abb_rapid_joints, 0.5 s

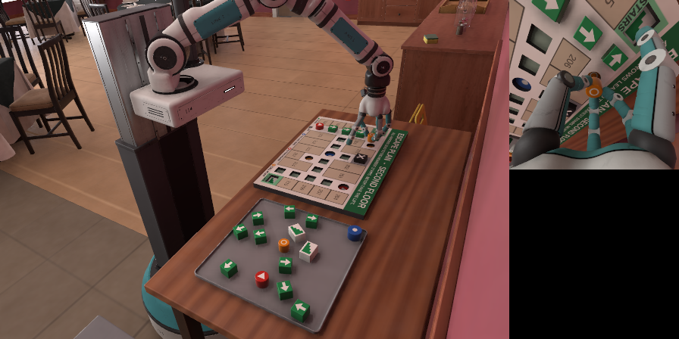R joints -41 59 74 0 47 50, 551 423 62, 0 0 -100, 99 -16 0, 23, tips 0 -18 146, 89 -29 145, 12 16 146, -12 17 146, -92 -30 144. Torso joints 746. Base. Camera 956 -676 689, -55 63 -55, 78 61 -9
MoveAbsJ [-40.7,58.9,74.1,-0.1,46.7,49.8], vmax, fine, tool0;
g_MoveTo 23.2;
Set_thumb [0.0,-17.7,146.2];
Set_index [89.3,-28.7,144.6];
Set_middle [11.8,16.2,146.3];
Set_ring [-12.4,17.1,145.6];
Set_little [-91.7,-29.8,144.4];
Set_torso [746.3];
Set_base [0.0,0.0,0.0];

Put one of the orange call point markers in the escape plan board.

MoveAbsJ [-40.8,61.6,73.1,-0.1,45.1,49.8], vmax, fine, tool0;
g_MoveTo 8.5;
Set_thumb [0.0,-5.7,140.0];
Set_index [89.4,-28.7,144.5];
Set_middle [4.9,6.3,140.4];
Set_ring [-6.6,9.2,140.7];
Set_little [-91.3,-29.6,144.6];
Set_base [-0.1,-0.1,0.0];
